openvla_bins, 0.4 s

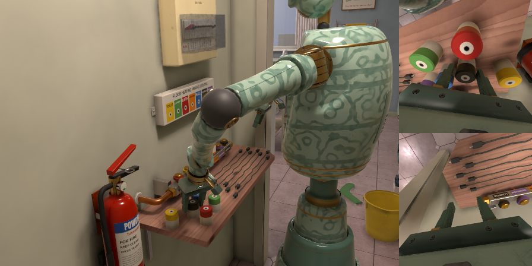R 281 -47 1625, -26 86 44, -46 29 -84, 52. L -23 244 1131, -12 83 54, -84 20 -50, 52. Base. Camera 615, -4 -95 -31

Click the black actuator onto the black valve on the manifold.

128 128 128 128 128 128 120 128 129 128 128 130 128 28 128 128 128
